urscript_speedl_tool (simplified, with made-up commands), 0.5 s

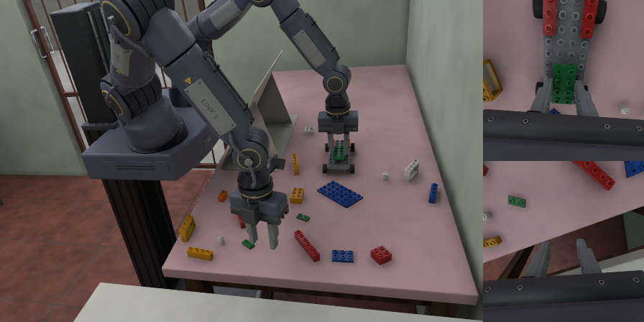R -32 581 657, 0 100 0, 87 0 -50, 38. L 210 617 1058, 0 100 0, 97 0 -24, 31. Base. Camera 1417, -7 50 86, 99 14 0

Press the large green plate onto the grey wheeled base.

right: speedl(in_tool([0.000, 0.000, 0.000, 0.00, 0.00, 0.00]), a=5)
right: rq_move(167)
left: speedl(in_tool([0.003, 0.000, 0.008, 0.01, -0.01, 0.00]), a=5)
left: rq_move(255)
set_base([0.000, 0.000, 0.000])
